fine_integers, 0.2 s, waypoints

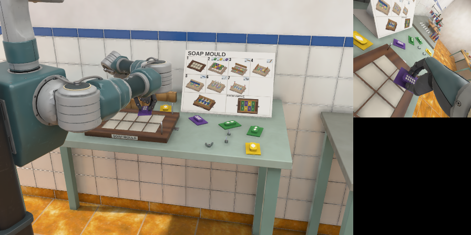R 595 52 113, -1 -6 -100, 54 -84 5, 21, tips 15 29 124, 24 65 125, 6 65 126, -10 42 57, -22 41 51. Base. Camera -456 -763 669, 77 48 -42, 53 -85 -1
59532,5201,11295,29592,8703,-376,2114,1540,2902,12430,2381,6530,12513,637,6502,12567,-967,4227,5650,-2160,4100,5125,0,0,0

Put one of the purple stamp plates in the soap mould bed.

58383,8108,8277,30147,5899,-590,614,1663,4485,11966,2292,5928,12337,598,5640,12258,-979,4204,5649,-2125,4103,5118,-2,1,-1
